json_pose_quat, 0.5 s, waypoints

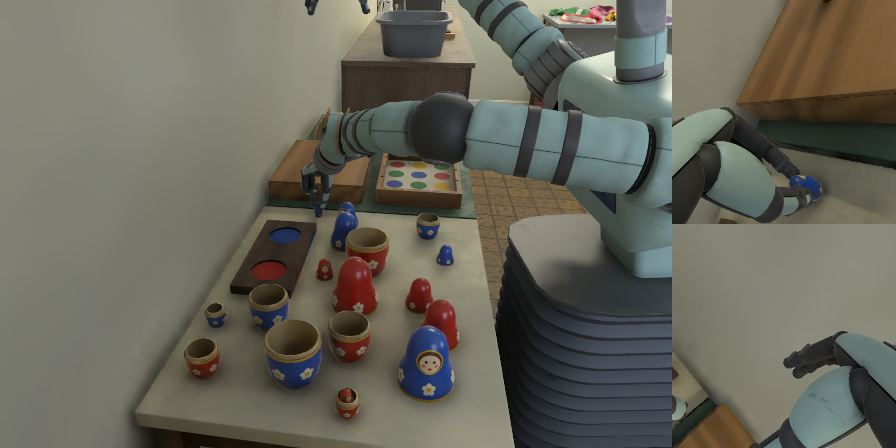R 533 -225 404, 0 0 -100, 100 0 0, 81, tips 13 -10 103, 18 89 104, 3 90 105. L 582 -183 32, 0 0 -100, -71 70 0, 3, tips 13 -27 105, 14 -49 106, 6 -37 60. Base. Camera 531 755 508, 1 -87 -49, -100 -1 -1
{"right": {"position": [0.533, -0.225, 0.404], "rotation": [0.000, -0.707, -0.707, -0.001], "gripper": 0.081, "thumb": [0.013, -0.010, 0.103], "index": [0.018, 0.089, 0.104], "middle": [0.003, 0.090, 0.105]}, "left": {"position": [0.582, -0.183, 0.032], "rotation": [0.002, 0.384, -0.923, 0.001], "gripper": 0.003, "thumb": [0.013, -0.027, 0.105], "index": [0.014, -0.049, 0.106], "middle": [0.006, -0.037, 0.060]}, "base": [0.000, 0.000, 0.000]}

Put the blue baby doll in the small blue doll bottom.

{"right": {"position": [0.533, -0.226, 0.404], "rotation": [-0.001, -0.707, -0.707, -0.001]}, "left": {"position": [0.593, -0.158, 0.061], "rotation": [0.002, 0.378, -0.926, 0.001], "gripper": 0.000, "thumb": [0.014, -0.031, 0.104], "index": [0.014, -0.045, 0.105], "middle": [0.005, -0.037, 0.060]}}
